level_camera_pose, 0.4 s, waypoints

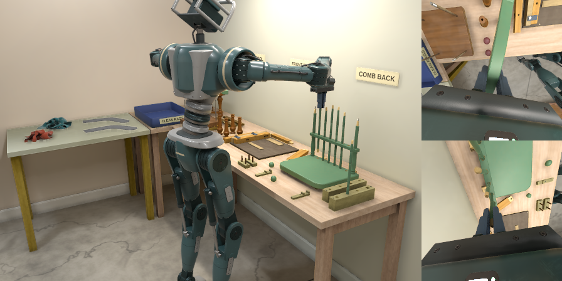R 534 447 1862, -1 100 -1, -89 -1 -45, 8. L -58 421 2376, 1 100 0, 14 0 -99, 19. Base. Camera 765, -1 31 95, 100 3 0
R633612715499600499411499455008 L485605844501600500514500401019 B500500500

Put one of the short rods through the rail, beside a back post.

R633622715499600499411499455000 L485605844501600500514500401000
